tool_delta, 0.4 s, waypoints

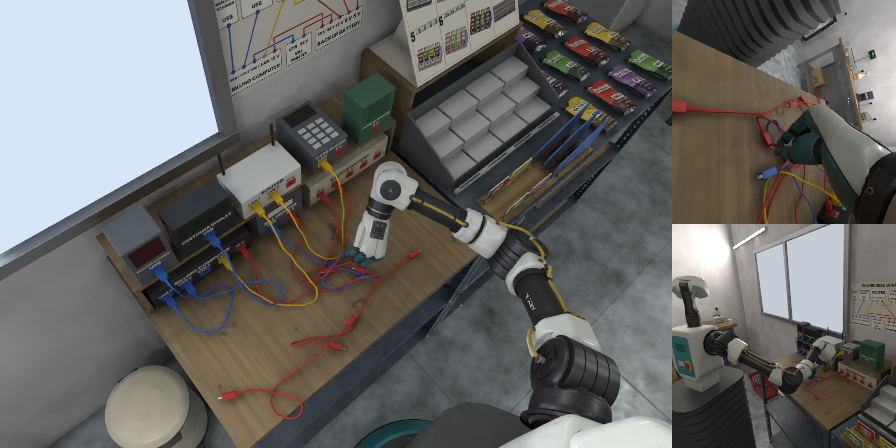R 112 1087 541, -34 94 0, 1 0 -100, 0, tips 15 40 126, 16 55 126, 6 44 74, -10 40 66, -21 39 59. Base. Camera 1967, 4 86 51, 100 -5 0

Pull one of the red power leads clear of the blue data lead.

R502494487500500500501t502523491i504476490m500500495r500500495l501500495 B500500500
